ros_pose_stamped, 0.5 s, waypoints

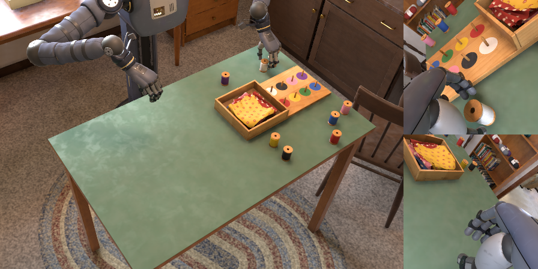R 472 -274 173, 8 5 -100, 81 57 9, 29, tips 15 25 124, 21 69 125, 4 69 125, -13 70 121, -27 72 110. L 451 311 49, 0 0 -100, -100 -2 0, 52, tips 15 -13 124, 24 -80 126, 7 -81 125, -10 -40 66, -21 -39 60. Base. Camera 1520 -838 1310, -52 40 -75, 57 82 4
right_pose: {position: {x: 0.4718, y: -0.2743, z: 0.1730}, orientation: {x: 0.460, y: 0.887, z: 0.039, w: 0.022}}
right_gripper: {position: 0.0295}
right_thumb: {thumb_x: 0.0151, thumb_y: 0.0246, thumb_z: 0.1241}
right_index: {index_x: 0.0211, index_y: 0.0690, index_z: 0.1254}
right_middle: {middle_x: 0.0038, middle_y: 0.0691, middle_z: 0.1249}
right_ring: {ring_x: -0.0128, ring_y: 0.0696, ring_z: 0.1213}
right_little: {little_x: -0.0273, little_y: 0.0720, little_z: 0.1095}
left_pose: {position: {x: 0.4514, y: 0.3113, z: 0.0486}, orientation: {x: 0.714, y: -0.700, z: 0.000, w: 0.000}}
left_gripper: {position: 0.0519}
left_thumb: {thumb_x: 0.0149, thumb_y: -0.0135, thumb_z: 0.1243}
left_index: {index_x: 0.0238, index_y: -0.0801, index_z: 0.1255}
left_middle: {middle_x: 0.0065, middle_y: -0.0806, middle_z: 0.1253}
left_ring: {ring_x: -0.0098, ring_y: -0.0400, ring_z: 0.0661}
left_little: {little_x: -0.0215, little_y: -0.0390, little_z: 0.0599}
base: {forward: 0.0000, left: 0.0000, turn_left: 0.000}

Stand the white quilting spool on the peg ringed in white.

right_pose: {position: {x: 0.4719, y: -0.2744, z: 0.1729}, orientation: {x: 0.460, y: 0.887, z: 0.039, w: 0.022}}
right_gripper: {position: 0.0293}
right_thumb: {thumb_x: 0.0153, thumb_y: 0.0245, thumb_z: 0.1241}
right_index: {index_x: 0.0211, index_y: 0.0695, index_z: 0.1246}
right_little: {little_x: -0.0273, little_y: 0.0721, little_z: 0.1095}
left_pose: {position: {x: 0.4518, y: 0.3109, z: 0.0435}, orientation: {x: 0.711, y: -0.703, z: 0.000, w: -0.001}}
left_gripper: {position: 0.0413}
left_thumb: {thumb_x: 0.0149, thumb_y: -0.0214, thumb_z: 0.1243}
left_index: {index_x: 0.0238, index_y: -0.0721, index_z: 0.1255}
left_middle: {middle_x: 0.0065, middle_y: -0.0726, middle_z: 0.1253}
left_ring: {ring_x: -0.0099, ring_y: -0.0403, ring_z: 0.0665}
left_little: {little_x: -0.0208, little_y: -0.0393, little_z: 0.0593}
base: {forward: 0.0001, left: 0.0000, turn_left: 0.000}
